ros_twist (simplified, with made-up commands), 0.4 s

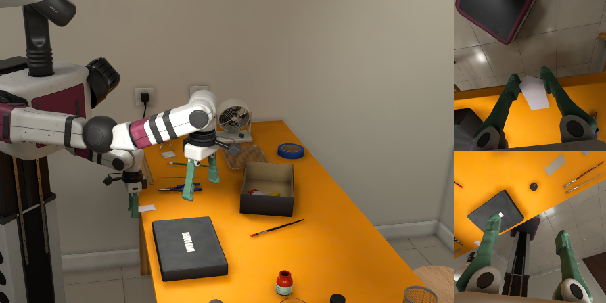R 535 50 1102, 0 0 -100, 0 -100 0, 100. L 77 315 762, 0 0 -100, -77 64 0, 36. Camera 1253 -1008 1761, -48 78 -40, 85 53 3

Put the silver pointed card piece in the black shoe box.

right_twist: {linear: {x: 0.000, y: 0.000, z: 0.000}, angular: {x: 0.00, y: 0.00, z: 0.00}}
right_gripper: {position: 0.100}
left_twist: {linear: {x: 0.015, y: 0.015, z: 0.064}, angular: {x: 0.00, y: 0.00, z: 0.00}}
left_gripper: {position: 0.032}
